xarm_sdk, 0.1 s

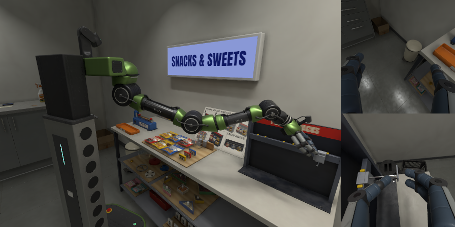R 230 -1070 255, -32 -67 -67, -92 38 6, 26, tips 0 -22 145, 12 21 147, -12 21 146. L 340 498 161, 71 41 -57, 50 -87 0, 126, tips 0 75 145, 12 -74 147, -12 -74 147. Base. Camera -598 -844 591, 85 45 -26, 47 -88 -1
right.set_servo_cartesian([230.0, -1069.7, 254.8, 174.7, -47.7, -108.4])
right.set_gripper_position(177)
right.move_thumb(0.0, -22.2, 145.4)
right.move_index(11.5, 21.0, 146.6)
right.move_middle(-11.5, 21.3, 146.2)
left.set_servo_cartesian([340.2, 498.0, 160.9, -179.8, -54.9, 29.8])
left.set_gripper_position(850)
left.move_thumb(0.0, 75.2, 145.4)
left.move_index(11.5, -74.1, 146.5)
left.move_middle(-11.5, -74.1, 146.5)
base.move(0.0, 0.0, 0.0)

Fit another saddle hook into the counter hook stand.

right.set_servo_cartesian([207.3, -1021.3, 265.5, 174.6, -47.7, -108.4])
right.set_gripper_position(186)
right.move_thumb(0.0, -22.9, 145.3)
right.move_index(11.5, 21.9, 146.5)
right.move_middle(-11.5, 22.1, 146.2)
left.set_servo_cartesian([340.2, 498.4, 160.7, -179.8, -54.9, 29.9])
base.move(0.1, 0.1, 0.0)
